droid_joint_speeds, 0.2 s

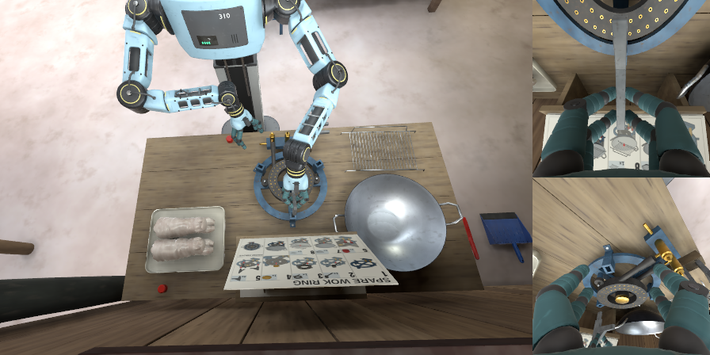R joints 70 16 -98 112 50 -74 -33, 360 73 930, 24 24 -94, -71 71 0, 84, tips 18 -50 131, 19 50 131, -19 50 131, -19 -49 131. L joints 52 36 -54 77 -137 68 122, 653 238 950, 49 -2 -87, 2 100 -1, 4, tips 19 10 130, 19 -11 131, -19 -10 130, -19 10 130. Torso joints 781. Base. Camera 887 175 1831, -35 -4 -93, 3 100 -5

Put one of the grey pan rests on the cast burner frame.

[0.00, 0.01, 0.00, 0.00, 0.00, 0.00, 0.00, 0.25, 0.000, 0.000, 0.000, 0.000, 0.000, 0.000, 0.000, 0.000, 0.000, 0.000, 0.000, 0.000, -0.03, -0.05, -0.02, -0.11, -0.03, -0.10, -0.02, 1.00, 0.000, 0.000, 0.000, 0.000, 0.000, 0.000, 0.000, 0.000, 0.000, 0.000, 0.000, 0.000, 0.000, 0.000, 0.000, 0.00]
